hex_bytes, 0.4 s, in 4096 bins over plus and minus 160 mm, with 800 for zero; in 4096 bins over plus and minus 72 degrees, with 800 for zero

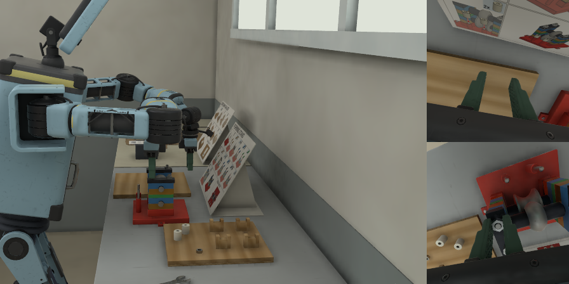R -193 482 1669, 0 100 -1, -5 1 100, 16. L -82 548 2024, 1 100 0, 14 0 -99, 35. Base. Camera 648, 1 22 98, 100 -3 0

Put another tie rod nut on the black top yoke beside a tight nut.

7FA8038037FF7FDDB2EA0800800800800800800AD6800800800
